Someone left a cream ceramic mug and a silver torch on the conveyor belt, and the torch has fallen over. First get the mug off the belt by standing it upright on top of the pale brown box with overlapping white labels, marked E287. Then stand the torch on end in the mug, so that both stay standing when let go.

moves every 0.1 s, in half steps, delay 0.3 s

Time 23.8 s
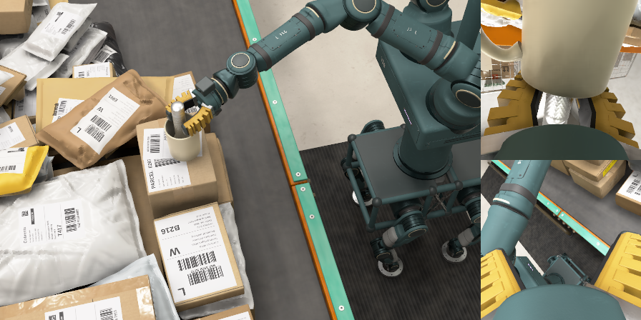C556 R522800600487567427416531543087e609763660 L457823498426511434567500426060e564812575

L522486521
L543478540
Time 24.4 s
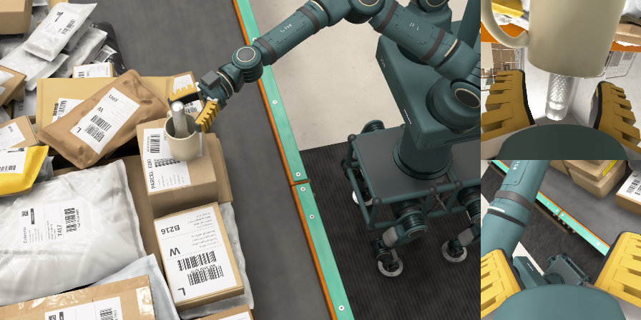C556 R522800600487567427415531543087e609763660 L463820504426511434567500425067e571809585

L560466553
L545472540
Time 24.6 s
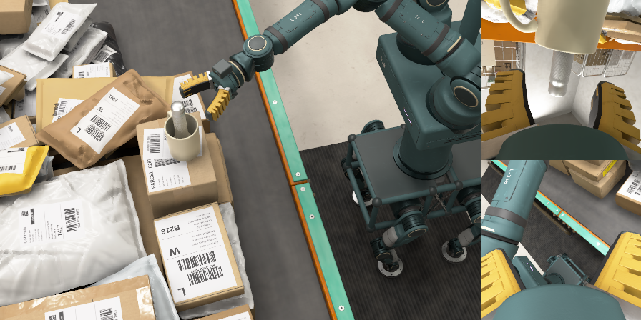C556 R522800600488567427415531543087e609763660 L470817510426511434566500425067e578805592

L530480526
L516490514
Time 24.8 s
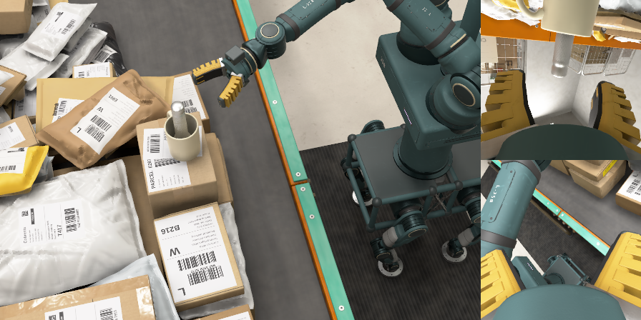C556 R522799601487567427415531543087e609763660 L477813516426511434566500425067e585802597

hold
hold
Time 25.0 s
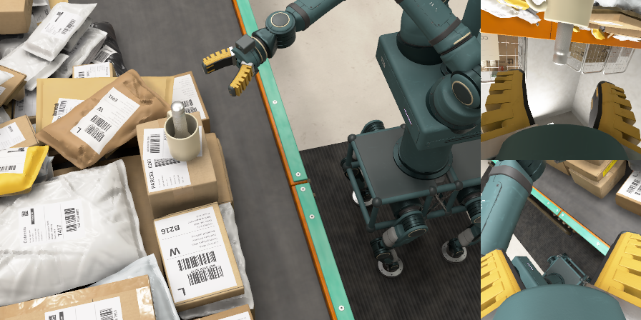C556 R522799601487567427415531543087e609763660 L481810520426511434567500425067e589800600

hold
hold
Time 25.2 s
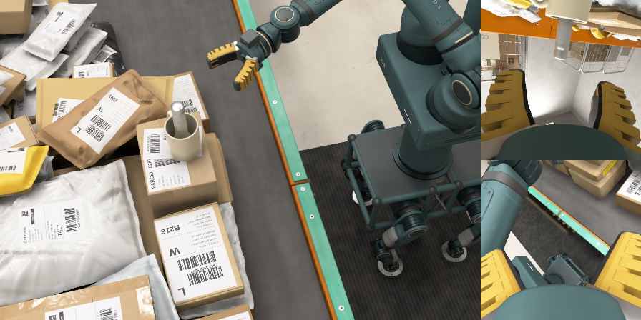C556 R522800601487567427415531543087e609763660 L483809521426511434567500426067e589799600

hold
hold
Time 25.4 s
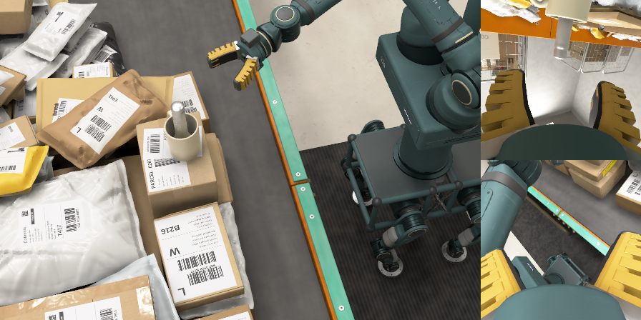C556 R522800601487567427416531543087e609763660 L483809521426512434567500426067e589799600

hold
hold
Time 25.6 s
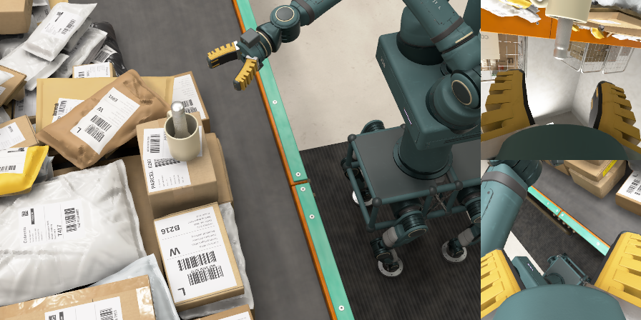C556 R522800601487567427415531543087e609763660 L483809521426511434567500426067e589799600

hold
hold
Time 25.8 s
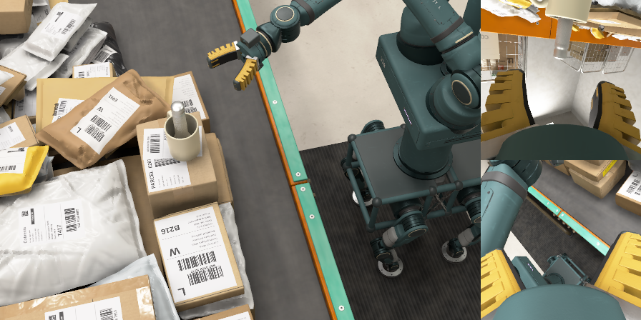C556 R522800601487567427415531543087e609763660 L483809521426512434567500426067e589799600

hold
hold
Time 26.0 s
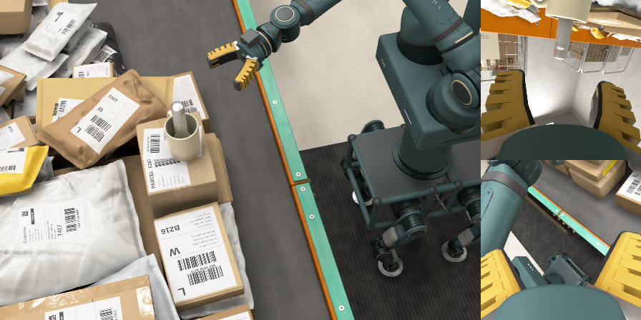C556 R522800601487567427415531543087e609763660 L483809521426512434567500426067e589799600

done
